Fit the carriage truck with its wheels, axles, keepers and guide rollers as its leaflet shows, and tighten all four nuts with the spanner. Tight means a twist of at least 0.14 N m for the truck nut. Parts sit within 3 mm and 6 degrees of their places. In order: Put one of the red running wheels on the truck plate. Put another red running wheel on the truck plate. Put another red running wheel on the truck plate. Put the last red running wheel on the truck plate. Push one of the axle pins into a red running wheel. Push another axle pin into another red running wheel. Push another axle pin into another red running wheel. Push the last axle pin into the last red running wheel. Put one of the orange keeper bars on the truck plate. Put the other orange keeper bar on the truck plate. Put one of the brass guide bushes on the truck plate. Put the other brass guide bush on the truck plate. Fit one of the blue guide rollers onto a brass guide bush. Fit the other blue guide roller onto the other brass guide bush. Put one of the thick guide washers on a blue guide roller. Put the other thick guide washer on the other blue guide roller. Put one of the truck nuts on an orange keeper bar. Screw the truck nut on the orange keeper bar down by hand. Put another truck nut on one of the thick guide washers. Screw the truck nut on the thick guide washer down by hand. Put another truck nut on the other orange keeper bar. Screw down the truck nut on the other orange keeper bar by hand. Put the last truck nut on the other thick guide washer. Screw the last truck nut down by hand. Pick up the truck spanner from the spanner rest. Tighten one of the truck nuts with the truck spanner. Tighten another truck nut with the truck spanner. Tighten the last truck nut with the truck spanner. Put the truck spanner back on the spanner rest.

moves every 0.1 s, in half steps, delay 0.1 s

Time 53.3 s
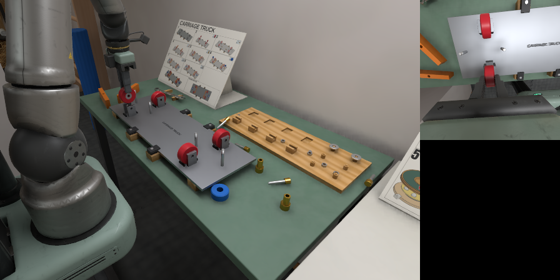C533 R434587454500600500564500423021e439480378

R500518500
R500512500
hold
hold
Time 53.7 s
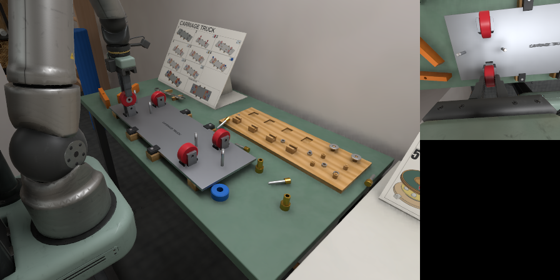C533 R434590454500600500564500423021e440480379

hold
R500508500
R500518500
R500526500
